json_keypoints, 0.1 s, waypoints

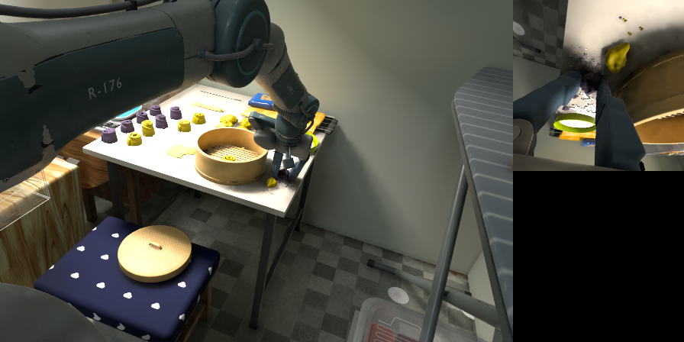R 569 -621 570, 36 -16 -92, 61 79 10, 29. Camera -147 -177 1090, 75 -39 -53, -40 -91 10
{"arm": {"points": [526.3, -602.1, 680.4, 554.4, -640.5, 567.5, 584.2, -601.6, 572.5]}}

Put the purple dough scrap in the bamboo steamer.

{"arm": {"points": [526.8, -601.1, 730.8, 555.3, -639.9, 618.2, 585.0, -601.2, 623.0]}}
